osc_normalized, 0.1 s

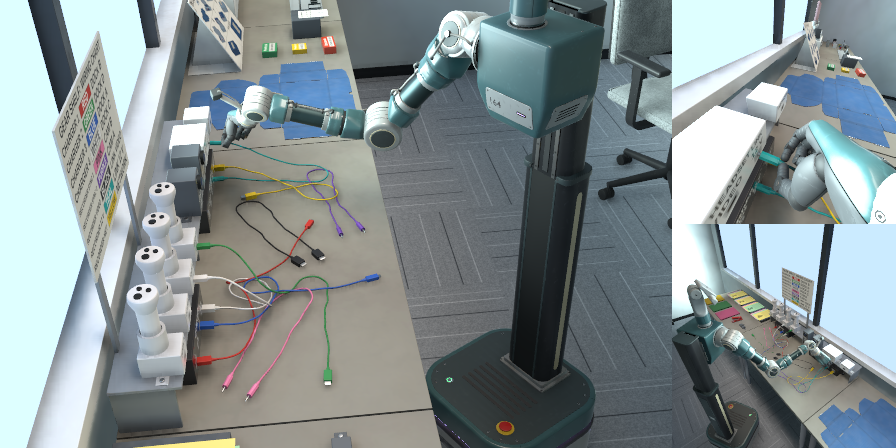R 451 -687 124, 43 -25 -87, -50 -86 0, 0, tips 17 37 107, 19 54 109, 7 44 74, -10 40 66, -22 40 60. Base. Camera 1247 1087 1168, -45 -69 -57, -82 57 -5

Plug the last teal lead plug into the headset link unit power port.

[0.020, -0.010, 0.003, 0.000, 0.000, 0.000, 1.00, 0.000, 0.007, 0.000, -0.002, 0.007, 0.003, 0.000, 0.000, 0.000, 0.000, 0.000, 0.000, 0.000, 0.000, 0.000, -0.002, 0.001, -0.002]
